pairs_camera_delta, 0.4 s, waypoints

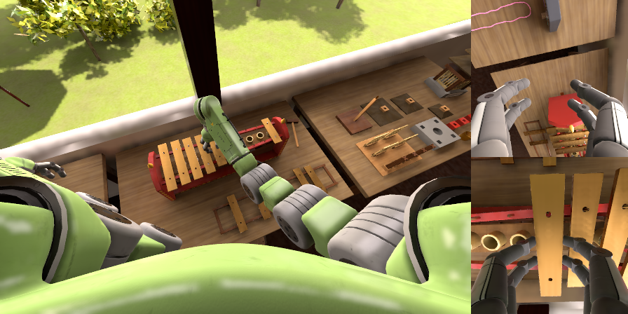R -95 -51 808, 0 46 89, -93 33 -17, 37, tips 18 -26 146, 18 26 146, -18 26 146, -18 -26 146. L -598 97 552, 0 45 89, -15 -88 45, 64, tips 18 40 147, 18 -39 146, -18 -39 146, -18 40 146. Base. Head 0 63. Camera 924, 0 -45 -89

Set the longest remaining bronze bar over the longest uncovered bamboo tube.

R: position x=+2 y=+9 z=+17 rotation rx=+0.0 ry=+0.0 rz=+0.1 grip=-15 thumb thumb_x=+0 thumb_y=+14 thumb_z=-5 index index_x=+0 index_y=-21 index_z=-7 middle middle_x=+0 middle_y=-20 middle_z=-6 ring ring_x=+0 ring_y=+20 ring_z=-7 | L: position x=+0 y=+0 z=-1 rotation rx=+0.0 ry=-0.1 rz=+0.0 grip=+1 thumb thumb_x=+0 thumb_y=+0 thumb_z=+0 index index_x=+0 index_y=+0 index_z=+0 middle middle_x=+0 middle_y=+0 middle_z=+0 ring ring_x=+0 ring_y=+0 ring_z=+0 | base forward=+0 left=+0 turn_left=+0.0
